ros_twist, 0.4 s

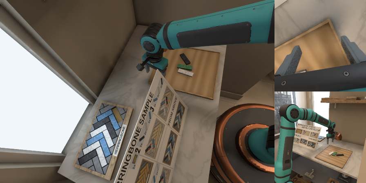R 695 -198 74, 0 1 -100, 91 -41 0, 81. Base. Camera 623 198 649, 22 -43 -88, -97 -21 -14

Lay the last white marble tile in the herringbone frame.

twist: {linear: {x: -0.209, y: -0.094, z: 0.001}, angular: {x: 0.00, y: -0.01, z: 0.18}}
gripper: {position: 0.090}
cmd_vel: {linear: {x: 0.000, y: 0.000}, angular: {z: 0.000}}
